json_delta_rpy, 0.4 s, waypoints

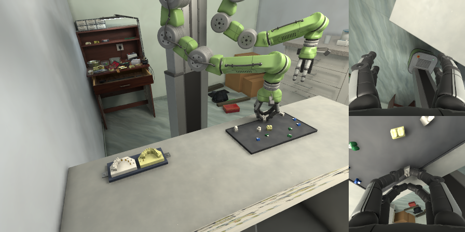R 435 10 29, -9 10 -99, -77 -63 0, 7, tips 18 -11 146, 18 12 146, -18 7 143, -18 -5 144. L 399 381 122, 0 0 -100, 23 -97 0, 126, tips 18 74 147, 18 -74 147, -18 -74 147, -18 74 147. Base. Camera 843 -742 504, -73 47 -50, 57 81 -7

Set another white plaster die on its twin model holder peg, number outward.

{"right": {"position": {"x": 0.0, "y": -0.6, "z": 9.6}, "grip": 0.00, "thumb": {"thumb_x": 0.0, "thumb_y": 10.1, "thumb_z": -4.4}, "index": {"index_x": 0.0, "index_y": -16.2, "index_z": -7.1}, "middle": {"middle_x": 0.0, "middle_y": -9.2, "middle_z": -4.2}, "ring": {"ring_x": 0.0, "ring_y": 9.3, "ring_z": -4.7}}, "left": {"position": {"x": 0.0, "y": 0.1, "z": -0.1}}, "base": {"forward": 0.1, "left": 0.0, "turn_left": 0.0}}
